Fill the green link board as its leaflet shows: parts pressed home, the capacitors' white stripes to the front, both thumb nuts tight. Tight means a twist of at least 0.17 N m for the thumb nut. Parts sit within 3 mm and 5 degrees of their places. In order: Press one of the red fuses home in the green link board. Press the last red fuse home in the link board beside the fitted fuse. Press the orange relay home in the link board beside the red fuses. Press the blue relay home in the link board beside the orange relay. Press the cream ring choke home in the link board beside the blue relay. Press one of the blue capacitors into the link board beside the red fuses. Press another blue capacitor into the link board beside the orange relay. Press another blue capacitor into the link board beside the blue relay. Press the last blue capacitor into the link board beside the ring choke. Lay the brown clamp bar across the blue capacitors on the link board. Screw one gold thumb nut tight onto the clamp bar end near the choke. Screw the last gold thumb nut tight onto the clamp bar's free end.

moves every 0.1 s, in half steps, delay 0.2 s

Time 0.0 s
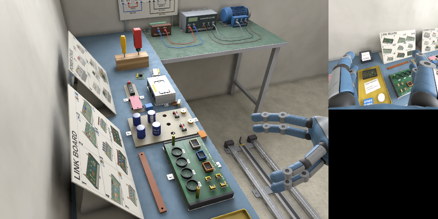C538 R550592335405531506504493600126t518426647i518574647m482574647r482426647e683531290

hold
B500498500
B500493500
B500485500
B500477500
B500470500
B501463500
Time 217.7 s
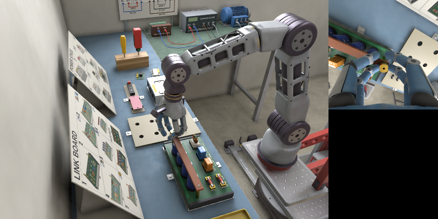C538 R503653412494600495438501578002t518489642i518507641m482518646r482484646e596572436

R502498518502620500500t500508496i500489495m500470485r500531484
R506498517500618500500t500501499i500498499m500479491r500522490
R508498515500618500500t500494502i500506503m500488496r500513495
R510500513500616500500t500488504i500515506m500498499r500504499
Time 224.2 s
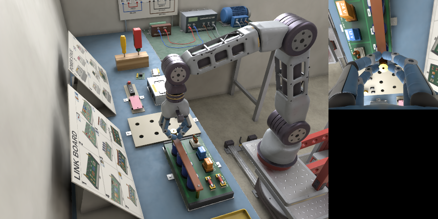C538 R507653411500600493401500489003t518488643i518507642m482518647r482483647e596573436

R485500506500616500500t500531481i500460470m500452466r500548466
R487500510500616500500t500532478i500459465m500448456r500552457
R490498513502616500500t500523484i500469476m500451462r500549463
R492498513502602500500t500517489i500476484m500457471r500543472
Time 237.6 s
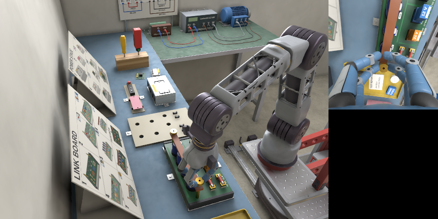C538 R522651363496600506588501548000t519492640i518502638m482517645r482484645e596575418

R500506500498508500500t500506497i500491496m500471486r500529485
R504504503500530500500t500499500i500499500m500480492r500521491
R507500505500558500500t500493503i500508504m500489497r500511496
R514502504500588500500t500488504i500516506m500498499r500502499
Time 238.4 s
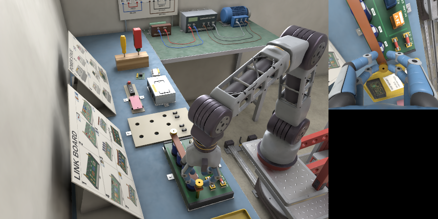C538 R525652363501600506596501472012t519485644i518512643m482517645r482483646e596575418

R514500488500620500500t500516490i500478485m500460474r500541473
R510500485500620500500t500510494i500486492m500467482r500534481
R508500485500620500500t500503498i500495498m500476489r500526488
R504500482500620500500t500496501i500504502m500485494r500517494
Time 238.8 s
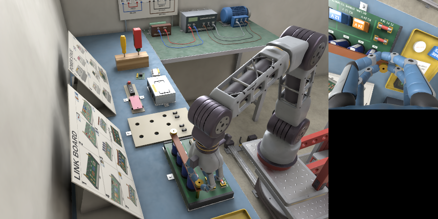C538 R528652361505600503544500410000t519493641i518502639m482516645r482484645e596576418

R500500482500620500500t500490503i500513505m500494498r500507498
R496500483500620500500t500489504i500516506m500498500r500503499
R492502485500620500500t500500501i500501501m500487496r500514495
R490502487500620500500t500517493i500478488m500469485r500531484
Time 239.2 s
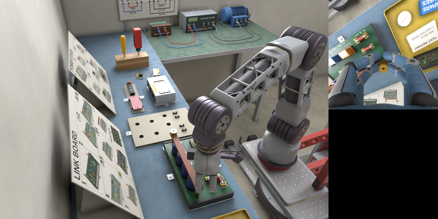C538 R528652358506600498473500404009t519485643i518510642m482518645r482483646e596576418

R487502488498620500500t500528485i500463476m500457473r500542472
R485500492498620500500t500521488i500472481
R483500494500622500500t500513492i500482489m500463478r500537477
R482500498500622500500t500507496i500491495m500471485r500529485
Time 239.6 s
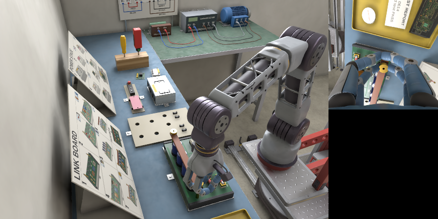C538 R525652355502600493406500465000t519493641i518502638m482517645r482484645e596576418

R484500502500620500500t500500499i500499500m500479491r500521491
R483500506500620500500t500493502i500508504m500489496r500511496
R485500510500620500500t500488505i500516507m500498500r500502500
R488500513500620500500t500491504i500513506m500496499r500504499
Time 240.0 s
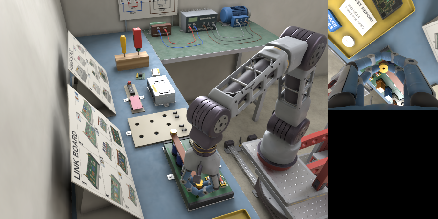C538 R522652355498600493407500537000t519491641i518503639m482517646r482484646e596576418

R490500515500620500500t500509497i500490495m500478491r500523490
R494502515500620500500t500525487i500468480m500462478r500538477
R498502518500620500500t500526485i500465476m500458473r500543472
R502500518500620500500t500516490i500478485m500459474r500541473
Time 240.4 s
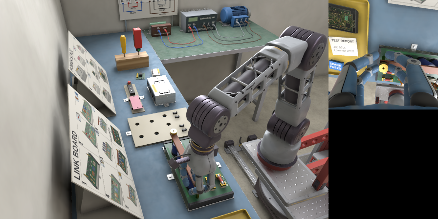C538 R519652357494600496465501594002t519489642i518507641m482517646r482483646e596576418

R504500517502614500500t500509495i500487493m500467482r500534481
R506500513502596500500t500503498i500495498m500476488r500526488
R505500509500570500500t500496501i500504502m500485494r500517493
R503500504500536500500t500490504i500513506m500495498r500507498
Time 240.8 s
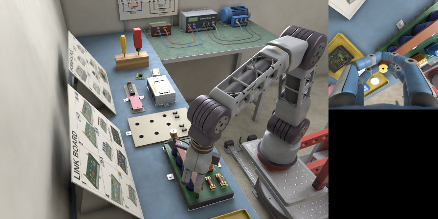C538 R520653361493600502550501587000t519492641i518503639m482516645r482484646e596576418

R502500500500512500500t500488504i500516506m500498499r500503499
Rt500500501i500501500m500487495r500515494
Rt500517492i500478488m500470485r500531484
Rt500528485i500463476m500458473r500543472
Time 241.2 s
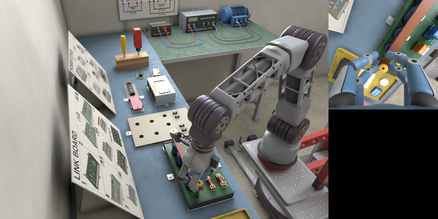C538 R520652362494600503564502577017t519482644i518515644m482518646r482483646e596575418

Rt500521488i500472481
R500500500t500513493i500483490m500464479r500537478
Rt500508495i500489494m500469483r500532483
Rt500503498i500496498m500476489r500525488
R500498500500498500500t500491503i500511505m500492497r500508497
R500498500500496500500t500482505i500524508m500505501r500495501
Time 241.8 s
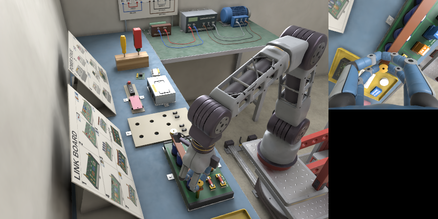C538 R520653362494600503563502577000t519491641i518502639m482517645r482484645e596575418

R500498500500492500500t500483505i500524507m500507501r500493501
R498500498500474500500i500515504m500507501r500493501
R495500493500450500500t499498501i500505501m500504501
R495500489500420500500m500501500r500498500
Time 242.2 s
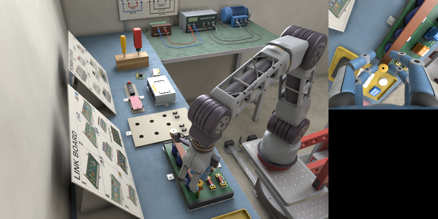C538 R520652362493600503560502580034t519474646i518524646m482522646r482479646e596575418

R496498485500396500500t500502500i500499500
R498500484500384500500r500501500
R500500482500380500500
R506500483500380500500t500501500i500499500
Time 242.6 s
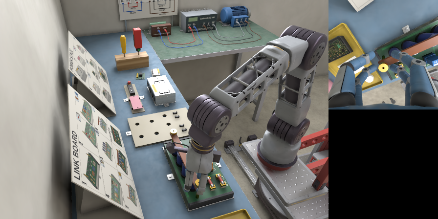C538 R519652359493600498494501600035t519475646i518526647m482524646r482476647e596576418

R508500485500380500500i500499500
R512500487500382500500i500499500
R513500490498382500500t500501500i500499500
R517498494498380500500i500499500
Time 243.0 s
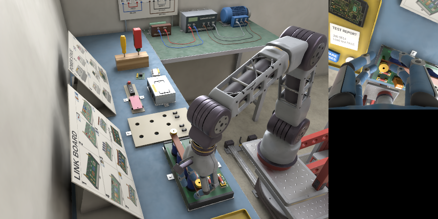C538 R521652356495600494429500570033t519476646i518525647m482524646r482477647e596576418

R516500498500380500500
R516500500500380500500
R516500502500380500500
R515500508500380500500
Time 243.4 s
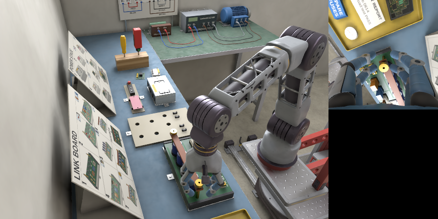C538 R524652355501600493401500485032t519476646i518524647m482524646r482477647e596576418

R515500510500382500500
R512500514500382500500
R510500515500380500500
R504500517500380500500
